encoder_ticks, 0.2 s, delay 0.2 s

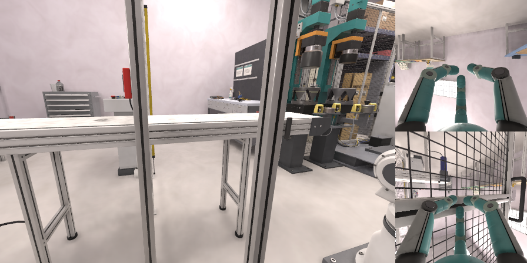R joints 15 22 13 111 7 -94 4, 520 -562 1045, 55 -72 -42, 82 36 45, 16, tips 0 -18 149, 12 7 147, -15 6 147. L joints 12 -2 -3 137 38 -110 -27, 519 177 1061, 85 -9 -52, -16 89 -43, 17, tips 0 22 145, 12 -7 143, -12 -7 143. Torso joints 484. Base. Camera -102 -886 1014, -6 -97 -24, -100 5 1
2222,2298,2198,3309,2123,982,2093,16,0,-18,149,12,7,147,-15,6,147,2189,2027,2018,3609,2477,793,1740,17,0,22,145,12,-7,143,-12,-7,143,484,0,0,2048

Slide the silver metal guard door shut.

2173,2410,2367,3191,2135,1036,2121,15,0,-19,148,13,7,147,-12,7,146,2253,1984,2010,3634,2470,646,1825,28,0,22,146,19,-11,147,-19,-11,147,484,0,0,2048
